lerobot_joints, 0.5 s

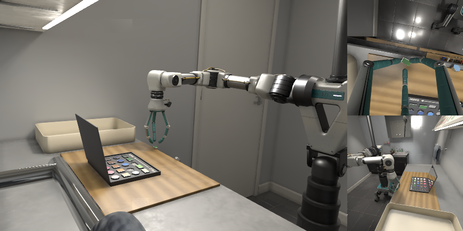R joints 123 81 -117 102 94 -88 -51, 507 -551 889, 0 0 -100, 32 95 0, 28, tips 0 -21 199, 18 10 199, -18 10 199. Torso joints 275. Base. Camera 1113 455 1228, -56 -81 -18, -82 57 4
{"j1.pos": 122.7, "j2.pos": 81.0, "j3.pos": -117.0, "j4.pos": 102.4, "j5.pos": 93.6, "j6.pos": -88.5, "j7.pos": -50.7, "grip.pos": 16, "thumb_x.pos": 0.0, "thumb_y.pos": -20.6, "thumb_z.pos": 199.3, "index_x.pos": 18.0, "index_y.pos": 10.2, "index_z.pos": 199.3, "middle_x.pos": -17.7, "middle_y.pos": 9.8, "middle_z.pos": 199.2, "t1.pos": 275.2, "forward.pos": 0.0, "left.pos": 0.0, "turn_left.pos": 0.0}

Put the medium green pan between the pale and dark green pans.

{"j1.pos": 120.6, "j2.pos": 80.8, "j3.pos": -117.7, "j4.pos": 102.5, "j5.pos": 92.7, "j6.pos": -86.0, "j7.pos": -50.9, "grip.pos": 16, "thumb_x.pos": 0.0, "thumb_y.pos": -19.8, "thumb_z.pos": 199.1, "index_x.pos": 18.1, "index_y.pos": 10.9, "index_z.pos": 199.6, "middle_x.pos": -18.0, "middle_y.pos": 9.9, "middle_z.pos": 199.3, "t1.pos": 275.2, "forward.pos": 0.1, "left.pos": -0.2, "turn_left.pos": 0.0}
